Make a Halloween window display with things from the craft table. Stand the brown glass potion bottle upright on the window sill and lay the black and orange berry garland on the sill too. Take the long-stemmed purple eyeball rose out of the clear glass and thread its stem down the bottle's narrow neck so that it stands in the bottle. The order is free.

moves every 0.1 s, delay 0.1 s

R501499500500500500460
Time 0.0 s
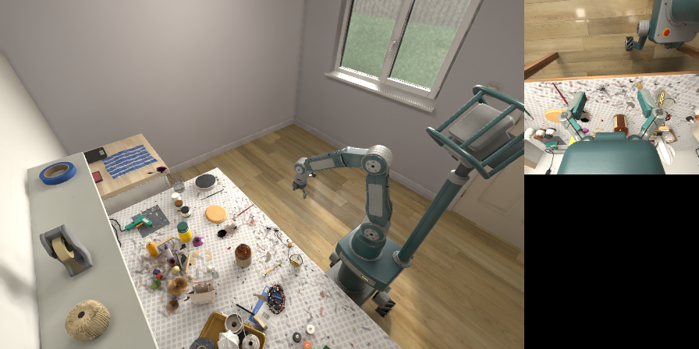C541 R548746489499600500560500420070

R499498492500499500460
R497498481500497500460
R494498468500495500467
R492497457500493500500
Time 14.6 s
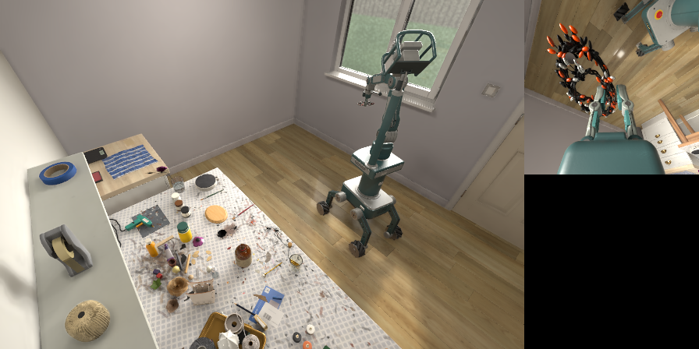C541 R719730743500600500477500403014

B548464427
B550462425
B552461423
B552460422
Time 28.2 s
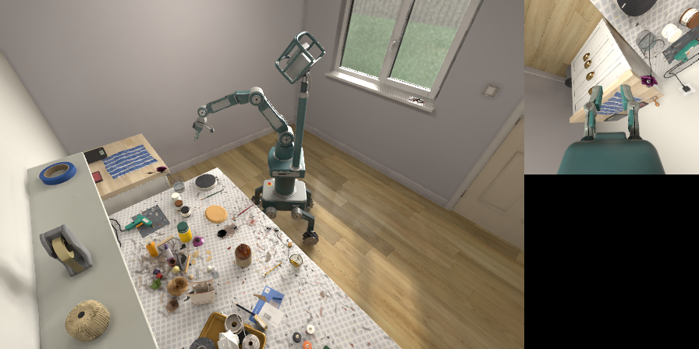C541 R381732605464590476497474404026

B546528559
B540524551
B533519542
B525514532
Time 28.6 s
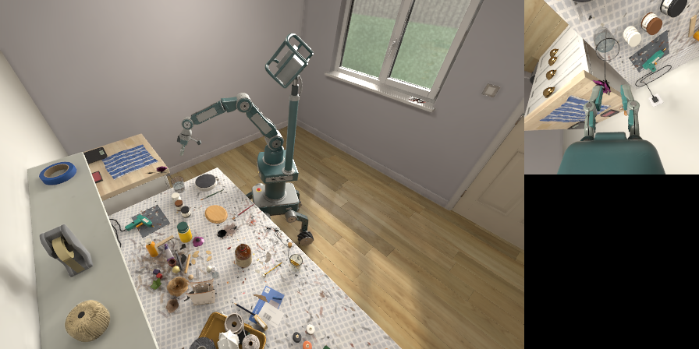C541 R368732565469590471513474404026

B517508521
B508503510
hold
hold
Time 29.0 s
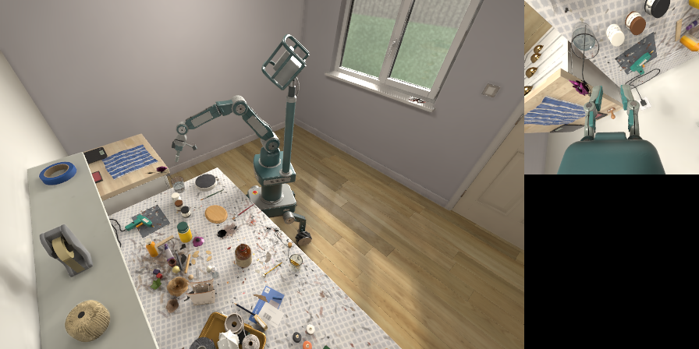C541 R365732553470590469518474405026

hold
hold
hold
R495504506 B500500500
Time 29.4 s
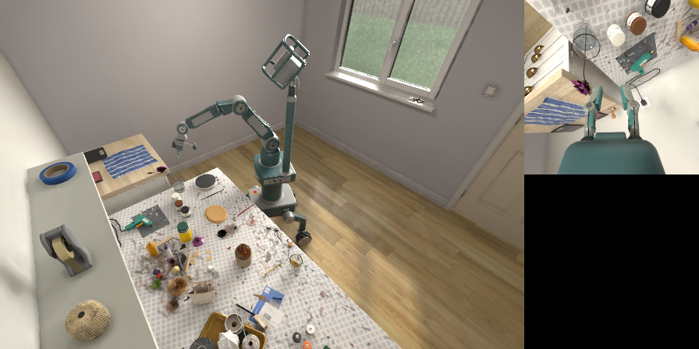C541 R365732554470590469518474405026

R487510512
R479517518499500500500
R475522521
R472524523499501500500
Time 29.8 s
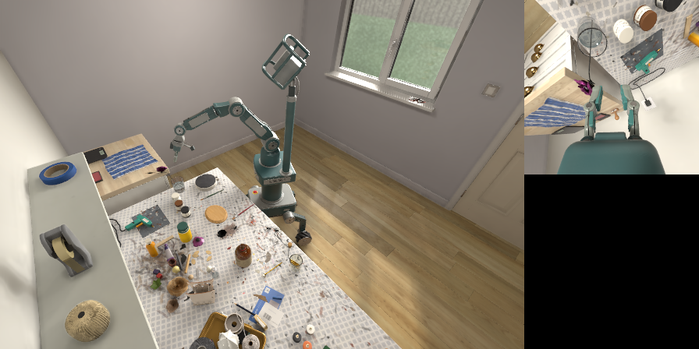C541 R358738559470590469518473405026

R472525523498501500500
R475526518
R479526510
R487521502500500500500
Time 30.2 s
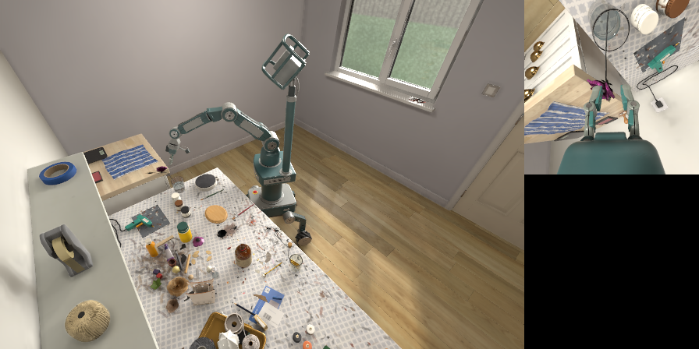C541 R346750567471590467517471406026

R493515499
R498507498
hold
hold
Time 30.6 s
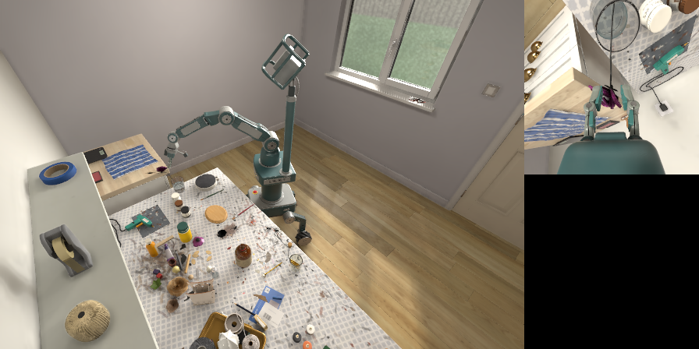C541 R343757566471590467518471406026

R501498501
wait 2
R497507498500501499491
R494515495500502498500
R494519494501502498500
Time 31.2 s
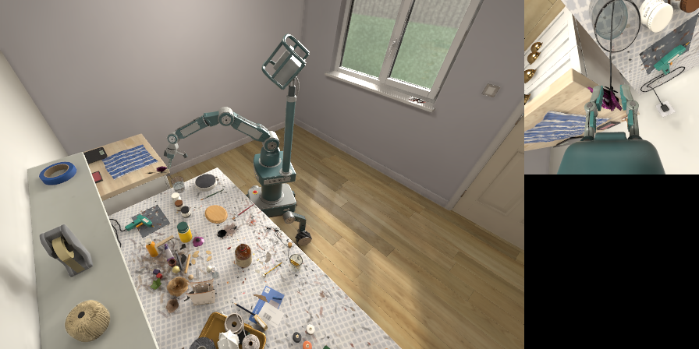C541 R342759566471590468516471406019

R495516495
R496514496
R497511497
R498505498
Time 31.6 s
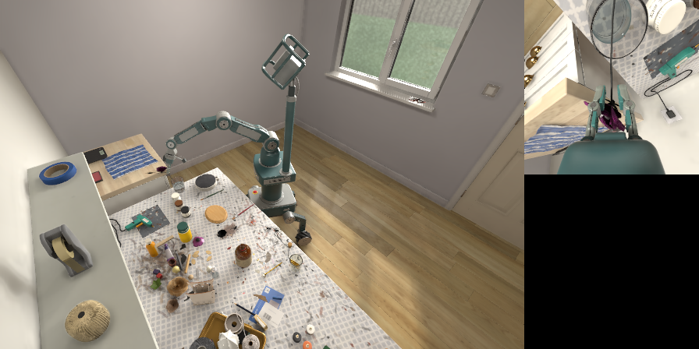C541 R340767563472591469514472405017

hold
hold
hold
R501498501500500500483
hold
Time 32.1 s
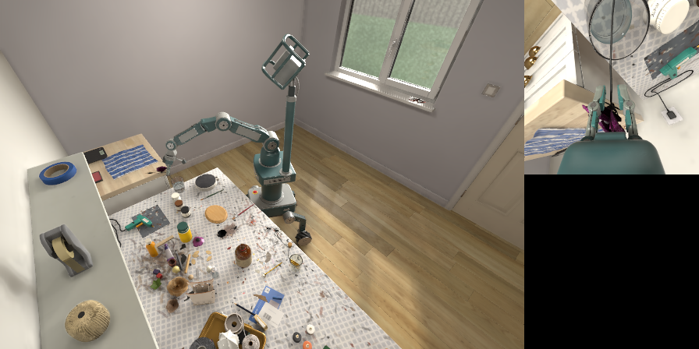C541 R340768562472591469514472405017

hold
hold
hold
hold
hold
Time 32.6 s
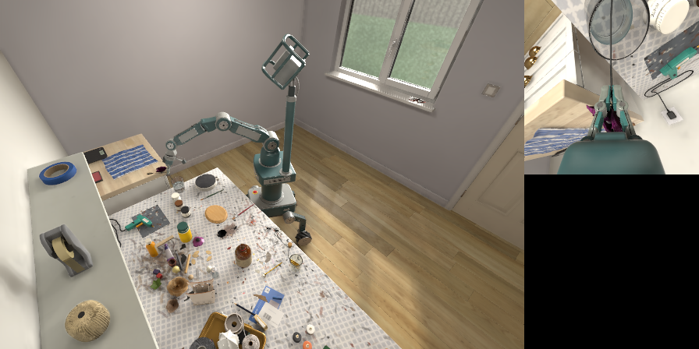C541 R340768562472591469514472405002

hold
R499486502
R497474503
R495465503
R494463503
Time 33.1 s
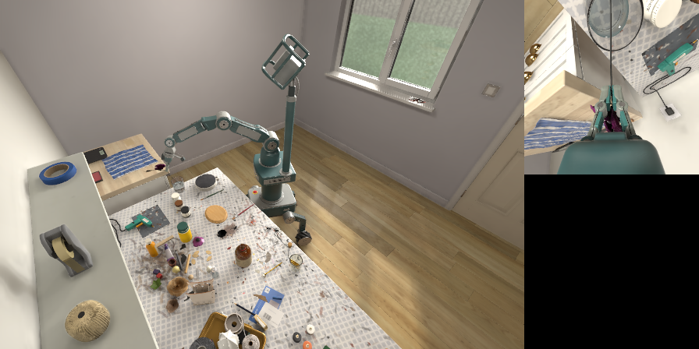C541 R338761563472591469514472405002

R495461503
R496461503
R500460499
R508461494501499500500
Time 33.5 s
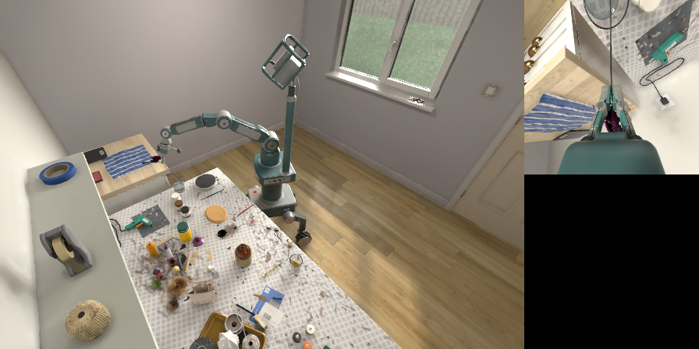C541 R336744564472591469514472405001

R523467484504498501500
R535475477505497501500
R542481472505496501500
R544486471506496502500
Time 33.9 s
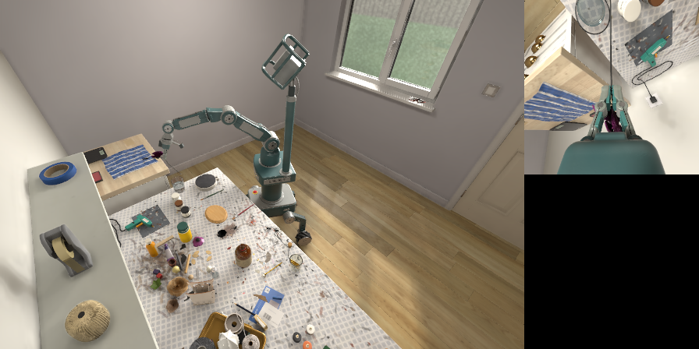C541 R347732556472592473518477404001

R544491471506496502500
R544493470505496502500
R544495470504495503500
R545495471504495504500
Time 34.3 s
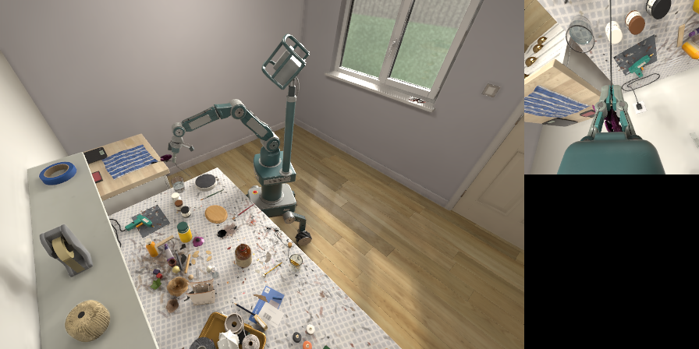C541 R366729542470593479525486404001

R545495471504495504500
R544495471504495504500
R544496471503494504500
R544496471502494505500
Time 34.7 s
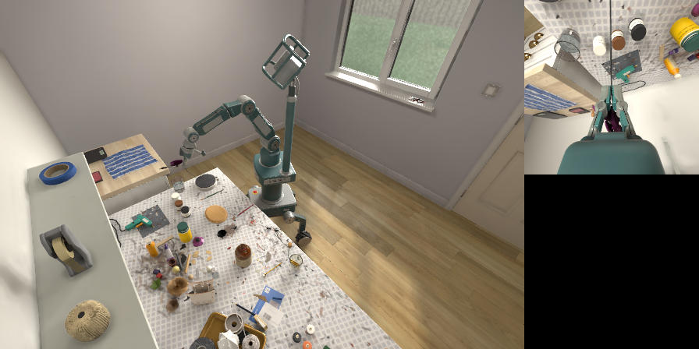C541 R386727529465592482533494406001

R544495471502494505500
R543495471502493505500
R544495470501493505500
R544496470501493505500
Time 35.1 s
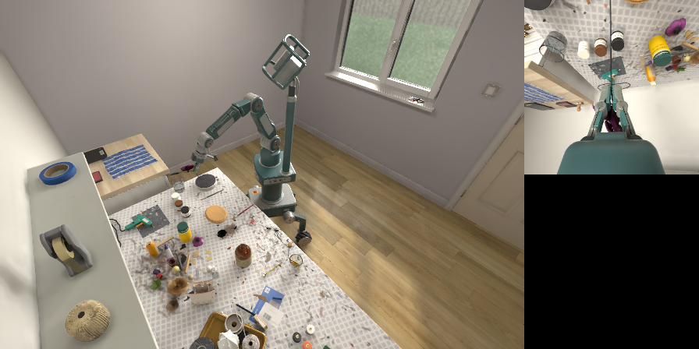C541 R405726516460590481542500409001

R544495470501493505500
R544496471500492505500
R544496471499492505500
R543496470499492505500
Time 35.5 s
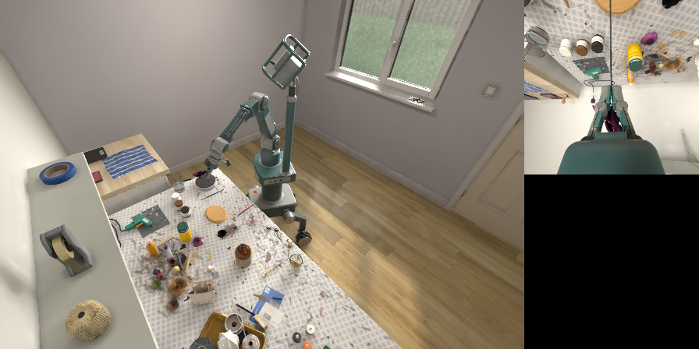C541 R425725502455586477552505415001

R543496470499491505500
R544496470498491505500
R544497470498491505500
R545497470498490505500
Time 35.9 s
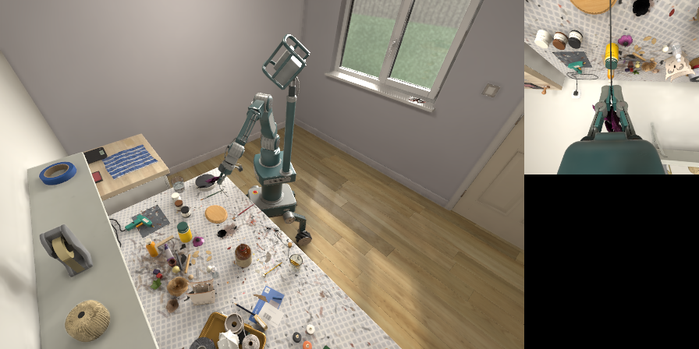C541 R444724488452582469562508422001

R544497470497490504500
R544497470497490503500
R542497471497490503500
R539497473497490503500
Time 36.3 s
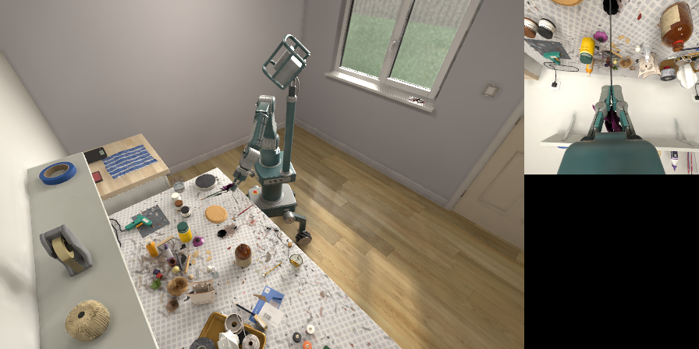C541 R464723475452578459573509432001

R530497480497492503500
R520498487498495502500
R510497494
R504498499499499500500
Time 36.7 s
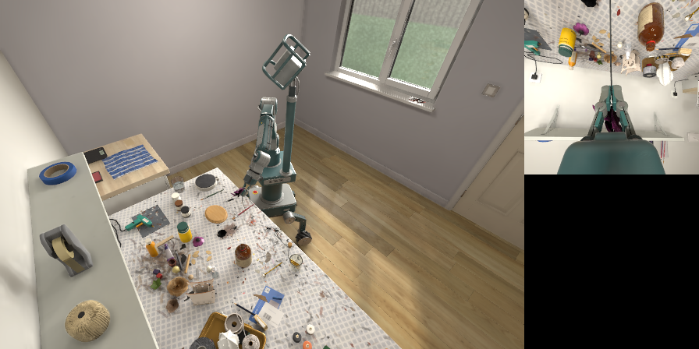C541 R475723466454575452579510439001

hold
hold
hold
hold
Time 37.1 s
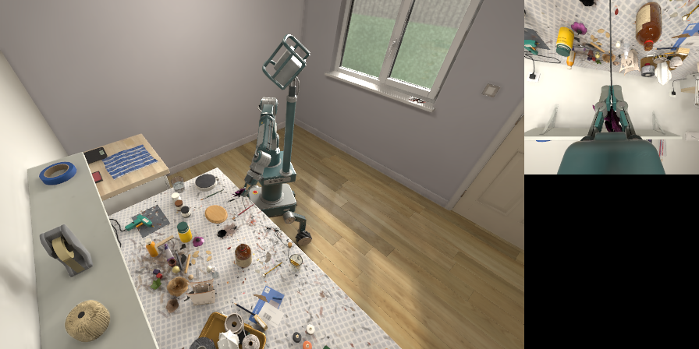C541 R476723466454574451579509439001

hold
R499498501
hold
hold
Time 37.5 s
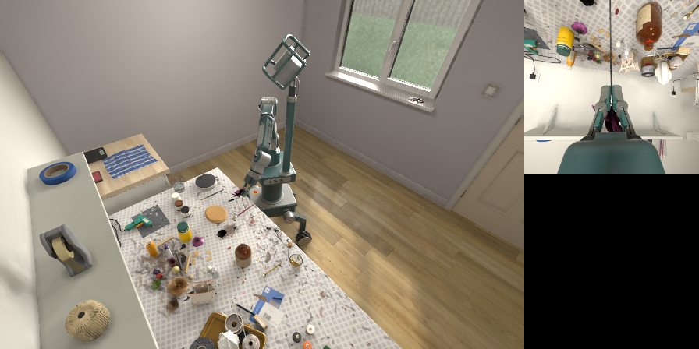C541 R476723466454574452579509439001

hold
R501498492499500501500
R501498480497500502500
R501499469495500503500
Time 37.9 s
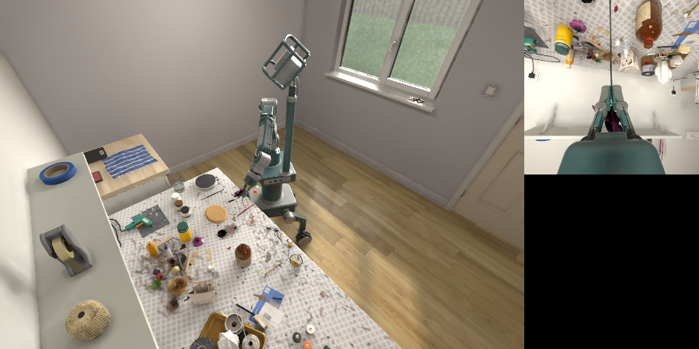C541 R476723463453574451579509439001

R502498462494500504500
R502497457493500504500
R502497455492500505500
R502497455492500505500
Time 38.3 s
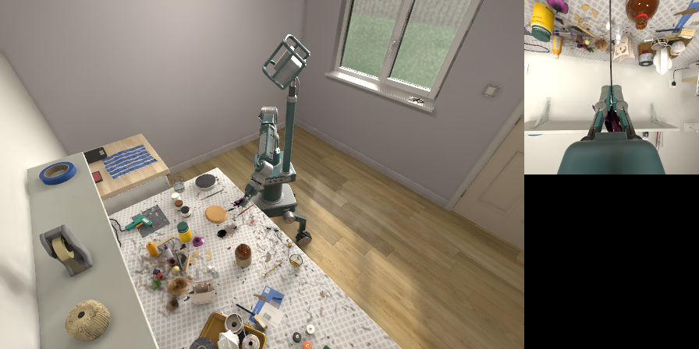C541 R476723446449566445578508438001

R503498455493500505500
R502501459493499504500
R502505466494499504500
R501509480496500502500
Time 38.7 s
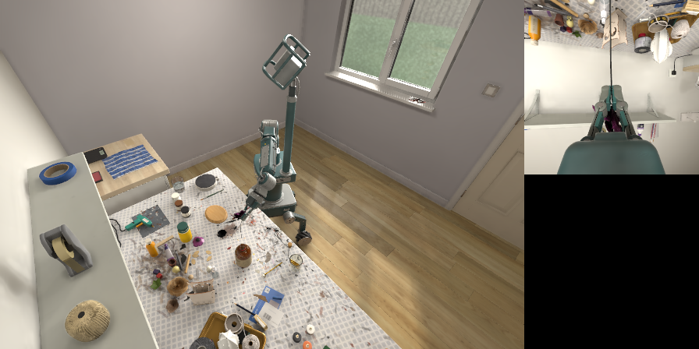C541 R477724427446557439578507438001

R501511493498500501500
R500506500
hold
hold
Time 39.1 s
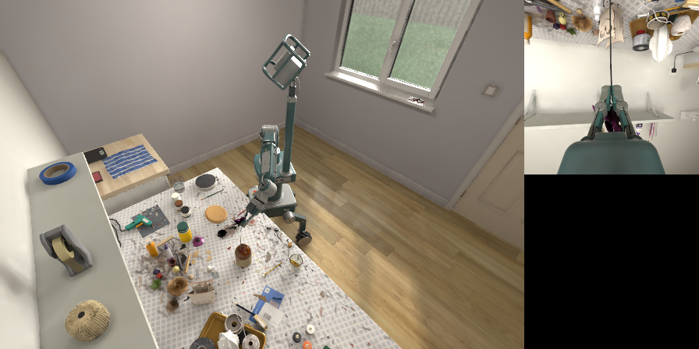C541 R478728423445555437578507437001

hold
R502500502499500499500
R504502503498500498500
R503506503499500498500
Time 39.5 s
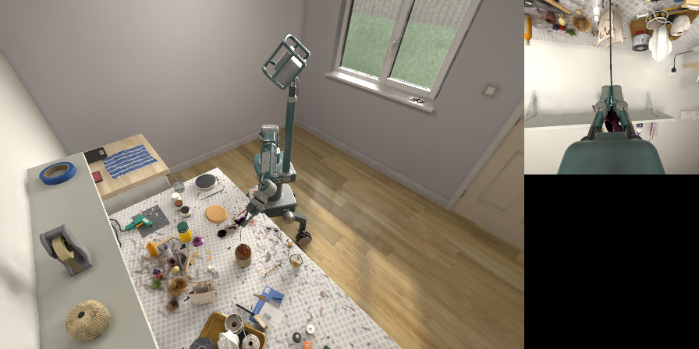C541 R478728423445555437578505437001

R501510502
R500515502
R500519501
R500523501
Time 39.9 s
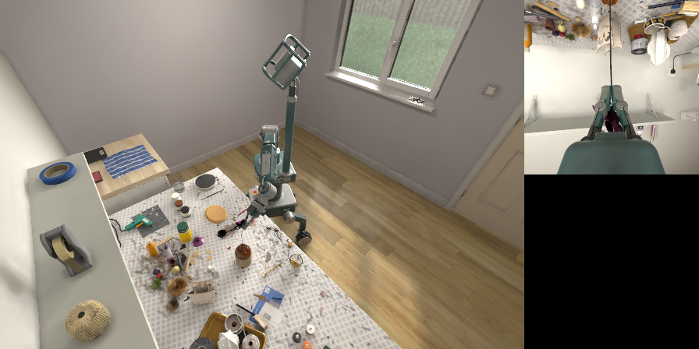C541 R479734424446556437578504437001

R500526501
R499527500502500498500
R498525498505500496500
R497524497507500494500
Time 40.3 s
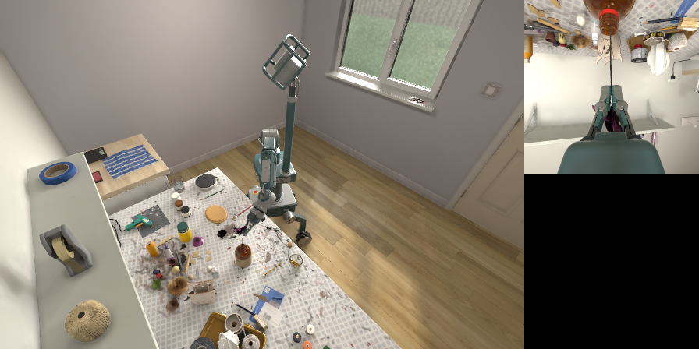C541 R478746423447558438578504437001

R497524497508500493500
R497523498509500492500
R498521499509500493500
R499517500506499495500
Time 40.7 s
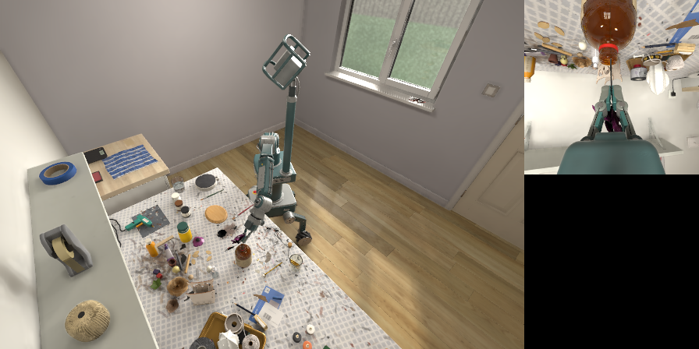C541 R477757421454571447578504438001

R500513501503499497500
R499506501
hold
hold
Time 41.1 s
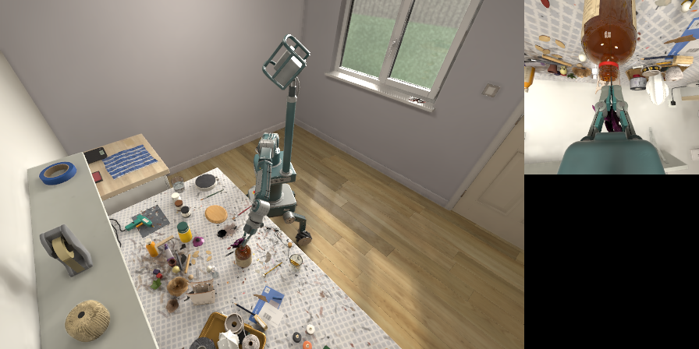C541 R476763421457575449579504439001

hold
R500502502
R499505502
R499504502
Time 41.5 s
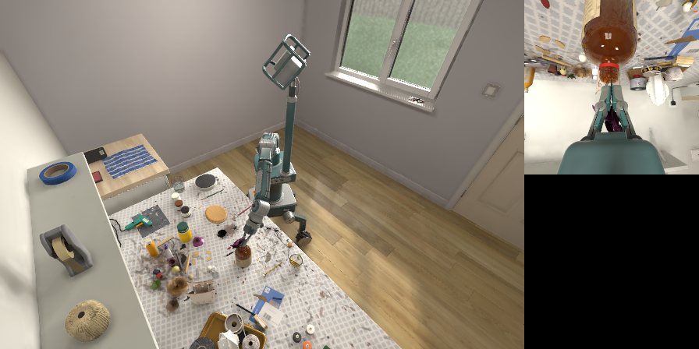C541 R476764421457575449579504439001

hold
hold
R500499501500501500539
hold
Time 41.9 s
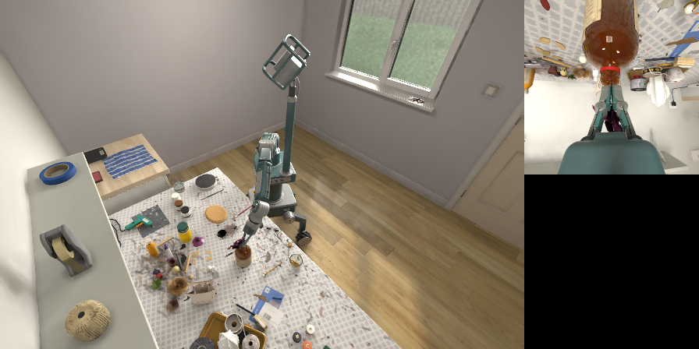C541 R476764421457575449579504438001

R501498501500500500500
hold
hold
hold
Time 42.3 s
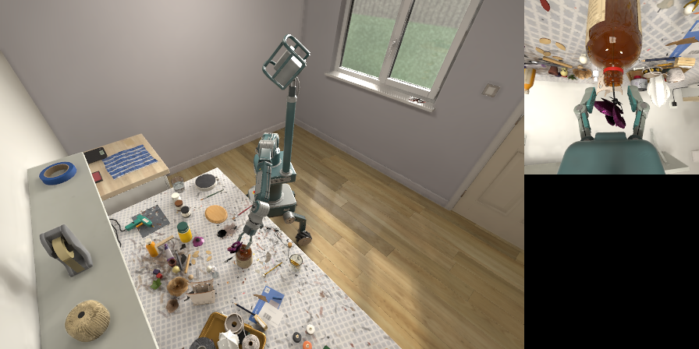C541 R476765421457575450579504438045

hold
hold
R499500501497500502500
R498502500493500505500
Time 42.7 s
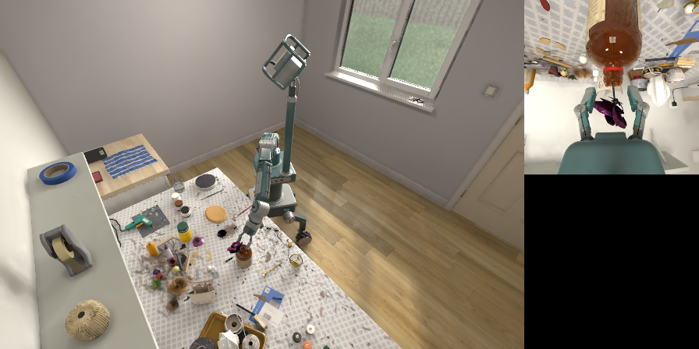C541 R476765421457574449578504438045

R497504500490500507500
R497506499487500508500
R498507499486500509500
R499506499488500508500
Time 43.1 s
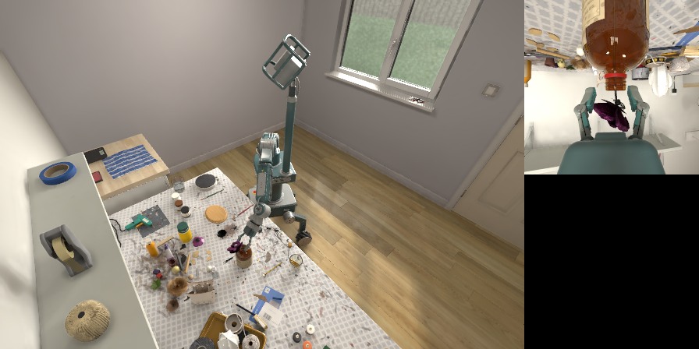C541 R474768420449560439578502438045

R500506500491500506500
R500507501494500504500
R500504500
R499501501499500500500
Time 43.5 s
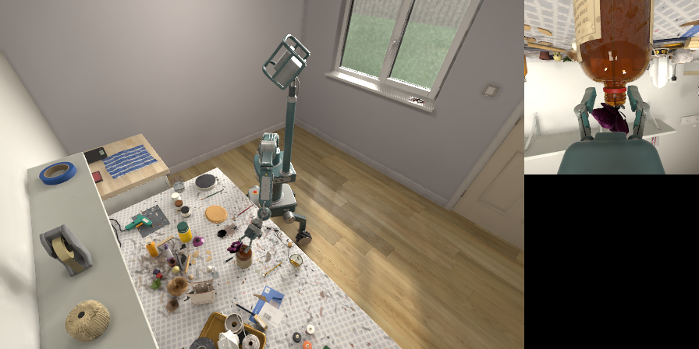C541 R474771420445549432578501438045

hold
hold
hold
R502497500
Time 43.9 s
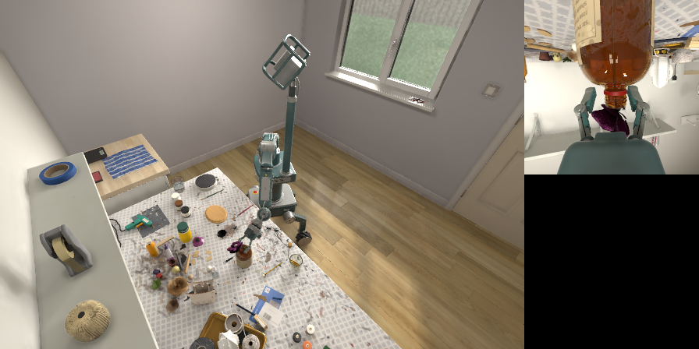C541 R474772420445549432578500438045

R504496499
R504496500499500501500
R501497501
R500498501
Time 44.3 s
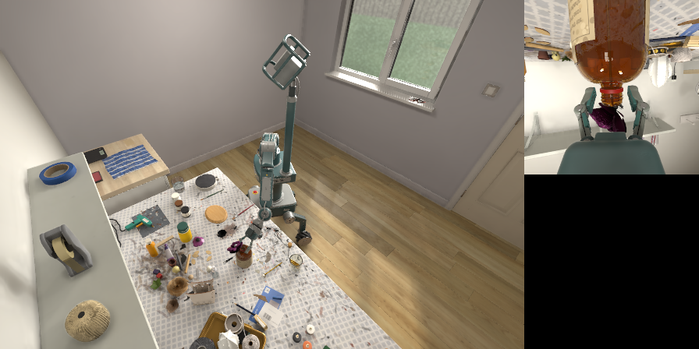C541 R475771419445548432578500437045

hold
R501498501500500500460
R500498501500500500460
R500498501500500500460
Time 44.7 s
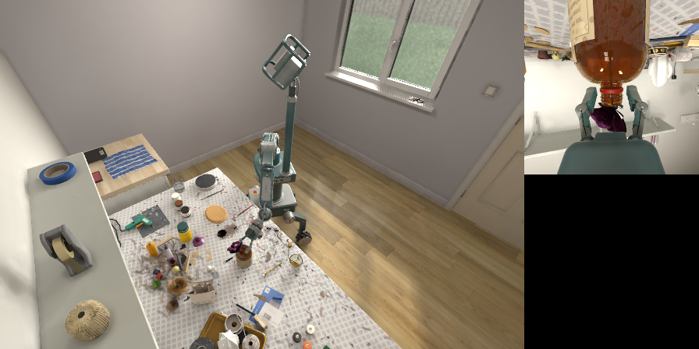C541 R475771419445548432578500437037

R500498502500500500470
hold
hold
R500487501
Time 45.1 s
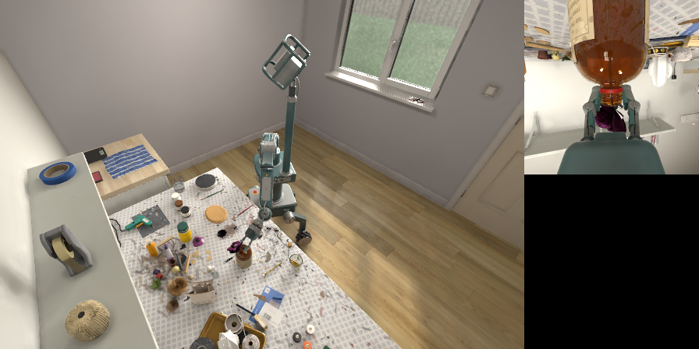C541 R475771419445548432578500437027

R500474502
R500462504
R501458509500501500500
R501458518
